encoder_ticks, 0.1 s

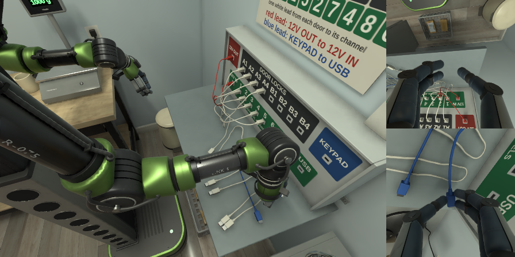R joints 5 6 89 -20 -98 -37, 553 -291 80, 48 3 -88, 72 56 41, 11, tips 0 -14 145, 12 14 146, -12 14 147. L joints -10 -50 139 -42 -71 -76, 252 259 165, 37 -8 -93, 21 98 0, 24, tips 0 21 146, 12 -20 146, -12 -20 146. Torso joints 822. Base. Camera 267 -428 657, 16 62 -76, 95 -31 -5
2106,2111,3064,1818,931,1629,11,0,-14,145,12,14,146,-12,14,147,1930,1474,3634,1569,1236,1185,24,0,21,146,12,-20,146,-12,-20,146,822,0,0,2048

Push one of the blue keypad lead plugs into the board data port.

2070,2129,3058,1719,1028,1327,0,0,-2,140,12,4,142,-12,3,143,1930,1473,3633,1569,1236,1184,24,0,21,146,12,-20,146,-12,-20,146,822,0,0,2048
